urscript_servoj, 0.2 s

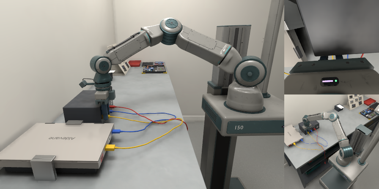R joints -64 -61 -126 78 -50 67 35, 96 -610 47, 1 2 -100, -100 4 -1, 20. Torso joints 532. Base. Camera 841 -434 398, -94 -2 -33, -1 100 -3
servoj([-1.1167, -1.0663, -2.1991, 1.3530, -0.8665, 1.1724, 0.6175])
rq_move(209)
set_torso([0.532])
set_base([0.000, 0.000, 0.0000])

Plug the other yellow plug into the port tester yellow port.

servoj([-1.1078, -1.0570, -2.1978, 1.3760, -0.8739, 1.1510, 0.6286])
rq_move(255)
